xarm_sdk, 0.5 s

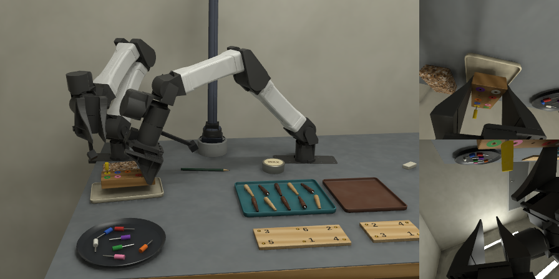R 356 -274 165, 85 53 -3, -53 84 -10, 30. L 299 -159 41, 9 -39 -92, 97 26 -2, 60. Camera 1370 57 517, -94 -5 -33, -5 100 -1
right.set_servo_cartesian([356.2, -273.9, 164.8, -107.9, 84.0, -75.9])
right.set_gripper_position(335)
left.set_servo_cartesian([299.1, -159.1, 41.1, -179.0, 23.6, 105.3])
left.set_gripper_position(677)

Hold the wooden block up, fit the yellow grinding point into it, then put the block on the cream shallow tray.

right.set_servo_cartesian([356.2, -273.9, 164.8, -108.7, 84.1, -76.7])
left.set_servo_cartesian([294.6, -162.1, 20.4, -179.3, 23.4, 105.0])
left.set_gripper_position(563)
